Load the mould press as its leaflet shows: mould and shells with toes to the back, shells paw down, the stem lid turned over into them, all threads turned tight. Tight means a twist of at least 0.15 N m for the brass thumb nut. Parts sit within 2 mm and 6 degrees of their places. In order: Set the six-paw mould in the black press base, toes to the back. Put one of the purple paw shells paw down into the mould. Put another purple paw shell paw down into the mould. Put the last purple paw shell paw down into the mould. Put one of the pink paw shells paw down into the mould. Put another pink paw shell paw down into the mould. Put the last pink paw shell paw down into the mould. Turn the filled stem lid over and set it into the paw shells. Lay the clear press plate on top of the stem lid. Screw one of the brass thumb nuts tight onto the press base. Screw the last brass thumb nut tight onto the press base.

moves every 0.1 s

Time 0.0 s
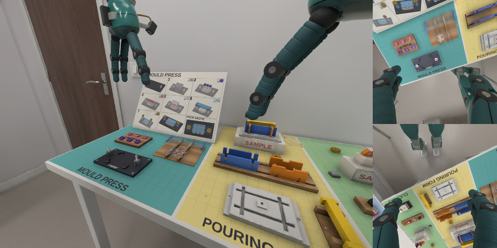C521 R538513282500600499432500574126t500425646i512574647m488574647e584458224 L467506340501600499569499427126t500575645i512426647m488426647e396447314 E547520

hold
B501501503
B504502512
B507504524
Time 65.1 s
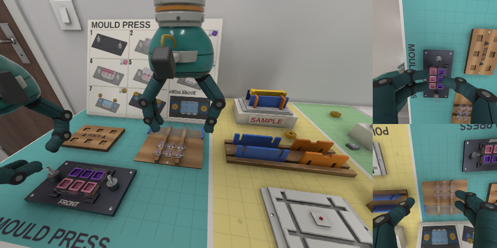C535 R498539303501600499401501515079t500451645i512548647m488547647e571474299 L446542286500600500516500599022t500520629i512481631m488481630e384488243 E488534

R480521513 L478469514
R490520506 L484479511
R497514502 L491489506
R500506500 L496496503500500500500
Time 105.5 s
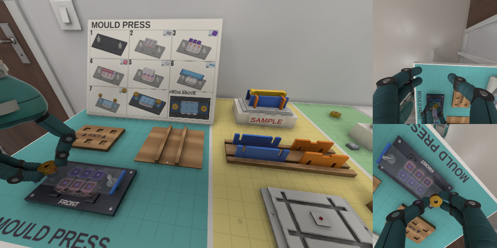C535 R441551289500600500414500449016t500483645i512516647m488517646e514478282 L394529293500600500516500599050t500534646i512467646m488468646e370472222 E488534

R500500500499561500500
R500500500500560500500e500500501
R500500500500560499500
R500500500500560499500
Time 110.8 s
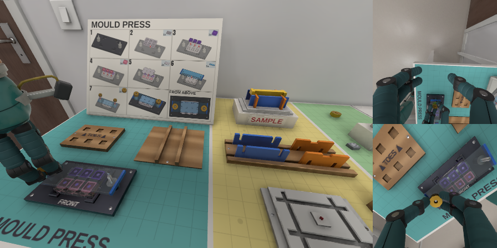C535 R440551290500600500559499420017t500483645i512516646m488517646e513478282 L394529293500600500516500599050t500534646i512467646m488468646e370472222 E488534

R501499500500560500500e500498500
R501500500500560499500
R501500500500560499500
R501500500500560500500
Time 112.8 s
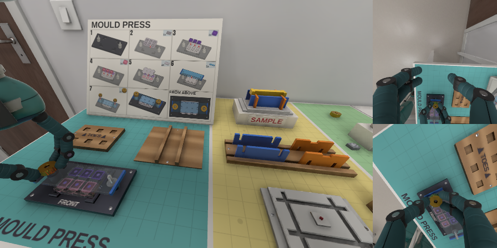C535 R440551289501600500563500577016t500483645i512516646m488517646e513478281 L394529293500600500516500599050t500534646i512467646m488468646e370472222 E488534

R500500501500560500500
R501499501500556500500
R501500501500535500500
R501500500500513500500
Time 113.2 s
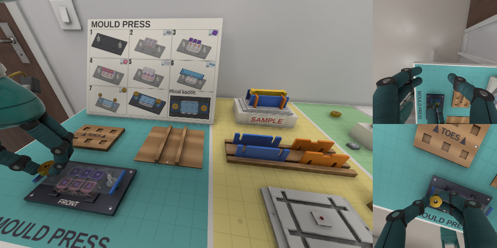C535 R440551289500600500597500524016t500483645i512516646m488517646e513479282 L394528293500600500516500599050t500534646i512467646m488468646e370472222 E488534

hold
hold
R500500500500500499500t500510497i500494498m500493498
R501500500500496499500t500503499i500498499m500498499e498496498
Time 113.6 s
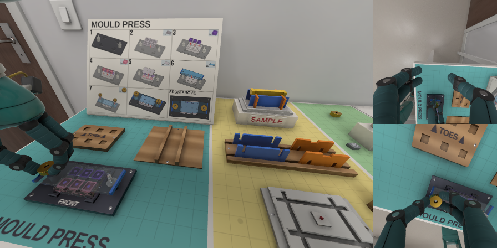C535 R440551289501600500597499523017t500482645i512516646m488517646e513479281 L394528293500600500516500599050t500534646i512467646m488468646e370472222 E488534

R501499500500475500500t500499500i500501500m500501500e500496500
R501500499500453500500t500498500i500502500m500502500
R501501499500443500500t500498499i500503500m500504500
R501500499500441500500i500503500e501498501
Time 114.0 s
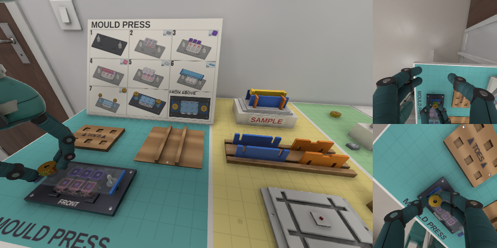C535 R440551289501600500561500579023t500479645i512518646m488519646e513479281 L394529293500600500516500599050t500534646i512467646m488468646e370472222 E488534

R501499500500441500500m500501500
R500499499500441500500
R500500499499441500500
R501501500499440500500t500499500i500501500m500501500e501498501
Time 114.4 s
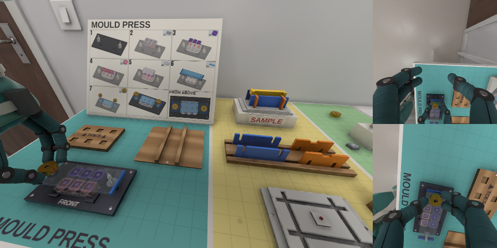C535 R441551289501600499478501598024t500479645i512520646m488520646e513478282 L394529293500600500516500599050t500534646i512467646m488468646e370472222 E488534

R501501501500440501500
R500499501500441501500m500501501
R500499501500441500500i500501501
R500500500500441500500i500501500e499498499
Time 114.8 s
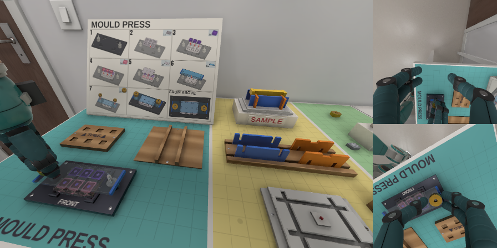C535 R441551289501600500411501545026t500478645i512521647m488521647e513478282 L394528293500600500516500599050t500534646i512467646m488468646e370472222 E488534

R500501500500442500500i500501500
R500500501500441500500
R500500501500441500500
R500499501500441500500e500498500
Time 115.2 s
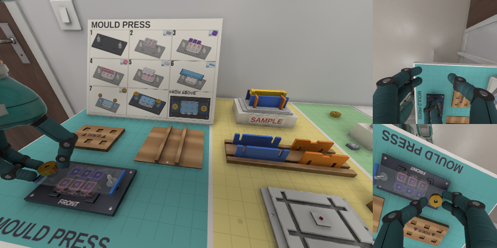C535 R441551289501600500408500460026t500478645i512522646m488521647e513478282 L394529293500600500516500599050t500534646i512467646m488468646e370472222 E488534

R500500501500441500500
R499500501500441500500
R499500500500441500500e499499500
R499500500500441500500
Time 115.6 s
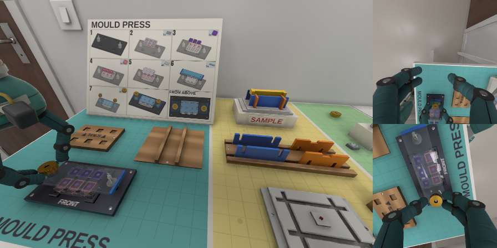C535 R441551290501600500472500404026t500478645i512522646m488521647e513478282 L394529293500600500516500599050t500534646i512467646m488468646e370472222 E488534

R499500500500441500500
R499500500500441500500e500498499
R500500499500441500500
R499500500500441500500t500503501i500496500m500495500
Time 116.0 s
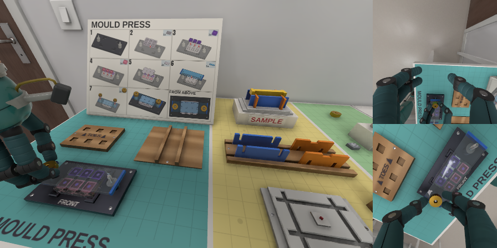C535 R440551290501600500556500417026t500478645i512521646m488521647e513477282 L394528293500600500516500599050t500534646i512467646m488468646e370472222 E488534

R499500500499441500500t500504501i500495500
R499500499500445500500t500504500m500495500e500498500
R500500500500465501500t500502499i500499500m500498499
R500500500500490500500t500510496i500493497m500492497
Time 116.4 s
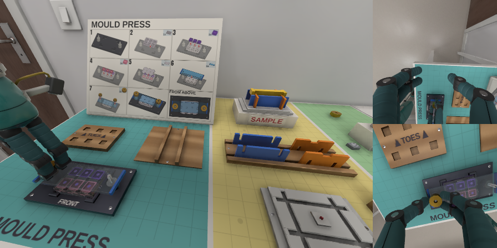C535 R440551289500600500594499466019t500481645i512518647m488517647e513477282 L394528293500600500516500599050t500534646i512467646m488468646e370472222 E488534

R501500501500522500500t500517493i500488495m500487495
R501500501500547500500t500514494i500491496m500490496
R501499501500558500500t500515494i500490497m500488496e501499500
R501499500500560500500t500516493i500490496m500487495
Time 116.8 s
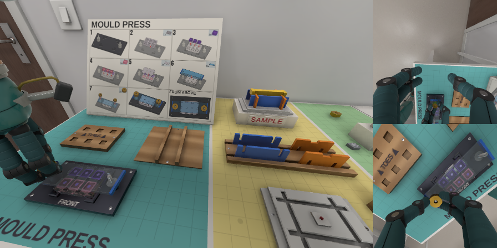C535 R440551290500600500552500415016t500483645i512516646m488516646e513478282 L394528293500600500516500599050t500534646i512467646m488468646e370472222 E488534

R501499500500560500500t500518492i500488496m500485494
R501500500500559500500t500520490i500486494m500483493e500498500
R501499500500560499500t500521490i500485494
R501499500500560499500m500482493
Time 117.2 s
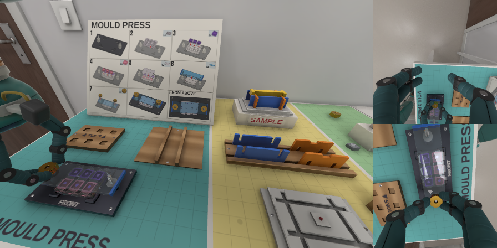C535 R441551290501600500467500406015t500483644i512516645m488516646e513478281 L394529293500600500516500599050t500534646i512467646m488468646e370472222 E488534

R501499500500559500500
R501499500500559500500e501498502
R500499500500560500500
R500499500500560500500
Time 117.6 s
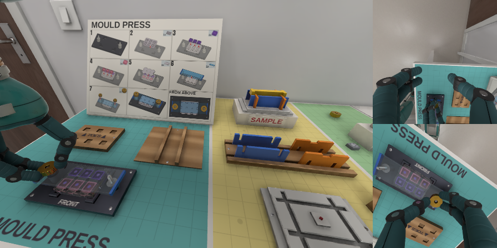C535 R441551289501600500406500466015t500483644i512516645m488516646e513478282 L394529293500600500516500599050t500534646i512467646m488468646e370472222 E488534

R500499500500559500500
R500499500500559500500e500498500
R500499500500560500500
R500499500500560499500
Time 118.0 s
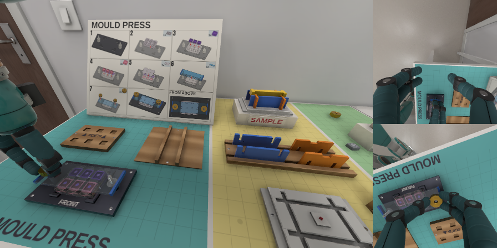C535 R441551289500600500414500550015t500483644i512516645m488516646e514478282 L394529293500600500516500599050t500534646i512467646m488468646e370472222 E488534

R500499500500560499500e499499500
R500499500500560500500
R500499501500560500500
R500499501500560500500e499499499
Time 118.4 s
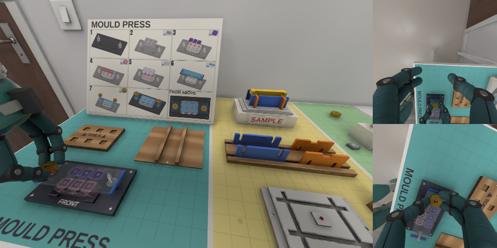C535 R441551289501600500484500599015t500483645i512515645m488515646e513478282 L394528293500600500516500599050t500534646i512467646m488468646e370472222 E488534

R499500501500560500500
R499500501500556500500
R501500500500536499500
R502500500500514499500i500489495m500481491
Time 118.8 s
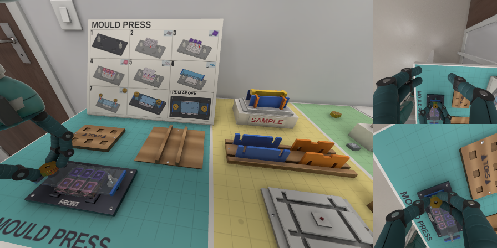C535 R440551289500600500546500589014t500483645i512512645m488517647e513479281 L394529293500600500516500599050t500534646i512467646m488468646e371472222 E488534

hold
Ri500492497m500479491
Rt500516493i500495498m500484494
Rt500506498i500498499m500494498
Rt500499500i500501500m500501500
Rt500498500i500502500m500502500
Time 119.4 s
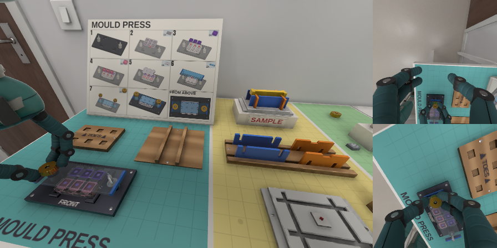C535 R440551289500600500547500588018t500481645i512513645m488519647e513479281 L394529293500600500516500599050t500534646i512467646m488468646e370472222 E488534

Rt500498500i500502500m500503500
Rt500497499i500503499m500504500
Rt500496500i500507500m500504500
Rt500496500i500509501
